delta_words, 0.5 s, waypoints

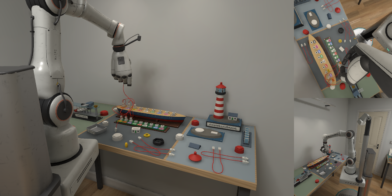R -111 246 1170, 3 73 68, 11 67 -73, 0, tips 24 52 155, 26 80 157, 10 64 89, -14 61 79, -32 59 72. Base. Camera 534, -1 29 96, 100 2 0

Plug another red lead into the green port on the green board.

R right 11 down 35 away 39 tipaway 3 cw 32 tipleft 13t500505498i501495497m500500500r500500500l501500501 B500500500
